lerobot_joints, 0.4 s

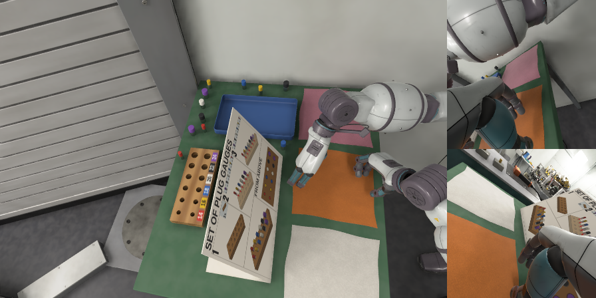R joints 37 20 -9 85 44 -75 -48, 765 -248 51, 16 -8 -98, 61 79 3, 48, tips 21 24 153, 30 92 155, 6 92 154. L joints 45 12 -56 99 41 -67 -22, 573 -199 52, 18 0 -98, -19 98 -4, 48, tips 22 -24 153, 30 -92 155, 6 -92 154. Torso joints 555. Base. Camera 911 193 945, 10 -53 -84, -99 3 -14
{"right_j1.pos": 36.5, "right_j2.pos": 20.2, "right_j3.pos": -8.8, "right_j4.pos": 85.2, "right_j5.pos": 44.3, "right_j6.pos": -74.6, "right_j7.pos": -48.0, "right_grip.pos": 40, "right_thumb_x.pos": 21.5, "right_thumb_y.pos": 23.8, "right_thumb_z.pos": 153.1, "right_index_x.pos": 29.7, "right_index_y.pos": 92.2, "right_index_z.pos": 154.8, "right_middle_x.pos": 5.9, "right_middle_y.pos": 92.2, "right_middle_z.pos": 154.5, "left_j1.pos": 44.9, "left_j2.pos": 12.4, "left_j3.pos": -56.5, "left_j4.pos": 98.7, "left_j5.pos": 40.6, "left_j6.pos": -66.6, "left_j7.pos": -21.6, "left_grip.pos": 40, "left_thumb_x.pos": 21.6, "left_thumb_y.pos": -24.0, "left_thumb_z.pos": 153.4, "left_index_x.pos": 29.7, "left_index_y.pos": -92.1, "left_index_z.pos": 154.6, "left_middle_x.pos": 5.9, "left_middle_y.pos": -92.4, "left_middle_z.pos": 154.3, "t1.pos": 554.8, "forward.pos": 0.0, "left.pos": 0.0, "turn_left.pos": 0.0}

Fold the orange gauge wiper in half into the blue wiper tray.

{"right_j1.pos": 36.2, "right_j2.pos": 20.1, "right_j3.pos": -9.0, "right_j4.pos": 84.4, "right_j5.pos": 44.3, "right_j6.pos": -73.5, "right_j7.pos": -48.7, "right_grip.pos": 40, "right_thumb_x.pos": 21.5, "right_thumb_y.pos": 24.0, "right_thumb_z.pos": 153.1, "right_index_x.pos": 29.7, "right_index_y.pos": 91.8, "right_index_z.pos": 154.9, "right_middle_x.pos": 5.9, "right_middle_y.pos": 92.2, "right_middle_z.pos": 154.5, "left_j1.pos": 44.4, "left_j2.pos": 12.5, "left_j3.pos": -56.6, "left_j4.pos": 97.7, "left_j5.pos": 40.9, "left_j6.pos": -65.4, "left_j7.pos": -22.3, "left_grip.pos": 40, "left_thumb_x.pos": 21.7, "left_thumb_y.pos": -23.7, "left_thumb_z.pos": 153.4, "left_index_x.pos": 29.7, "left_index_y.pos": -92.0, "left_index_z.pos": 153.8, "left_middle_x.pos": 6.0, "left_middle_y.pos": -92.8, "left_middle_z.pos": 154.3, "t1.pos": 554.7, "forward.pos": -0.1, "left.pos": 0.0, "turn_left.pos": 0.0}
